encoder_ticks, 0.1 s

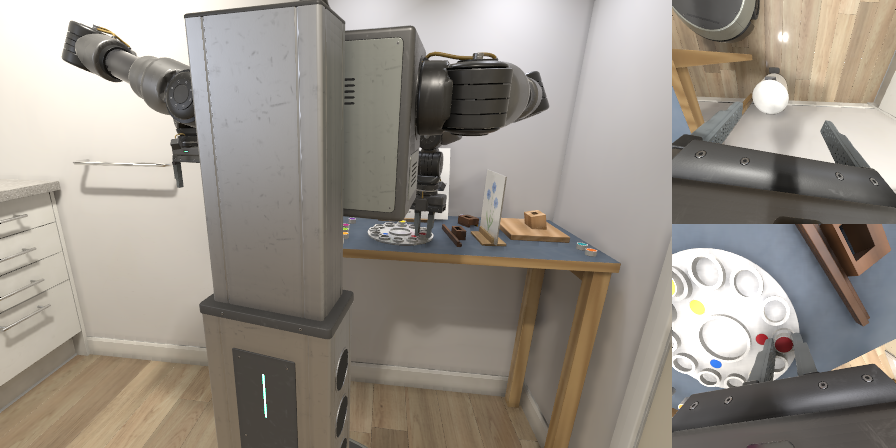R joints 95 23 -115 106 -67 -2 4, 482 -173 847, 0 0 -100, -21 -98 0, 25. L joints -13 111 3 122 -69 11 127, 341 533 974, 0 0 -100, 0 100 0, 110. Torso joints 721. Base. Camera -554 -239 1170, 91 30 -28, 32 -95 0
3128,2308,743,3259,1287,2027,2097,25,1896,3311,2077,3433,1260,2177,3490,110,721,0,0,2048

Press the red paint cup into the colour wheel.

3129,2310,743,3261,1284,2030,2097,14,1897,3313,2078,3434,1259,2179,3491,110,720,0,0,2048
